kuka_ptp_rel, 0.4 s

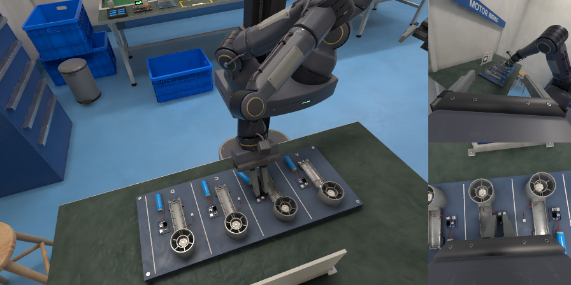R joints -42 69 -89 111 94 55 -82, 524 -292 28, 48 1 -87, 2 -100 0, 13. L joints 40 6 0 118 64 88 57, 379 233 245, 41 -91 -7, -88 -42 21, 110. Torso joints 444. Base. Camera 832 -475 575, -67 15 -72, 28 96 -6

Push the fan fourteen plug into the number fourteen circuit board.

R: PTP_REL {A1 2.59, A2 2.61, A3 -1.65, A4 -10.95, A5 -17.89, A6 8.20, A7 17.09}
